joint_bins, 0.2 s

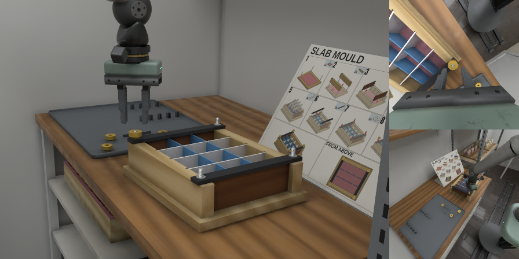R joints -14 26 -10 116 7 39 123, 490 43 132, 0 0 -100, -83 56 0, 34. Torso joints 584. Base. Camera 128 -878 400, 46 84 -29, 88 -48 2

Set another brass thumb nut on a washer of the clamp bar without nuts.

134 126 148 122 115 135 87 86 128 128 128 128
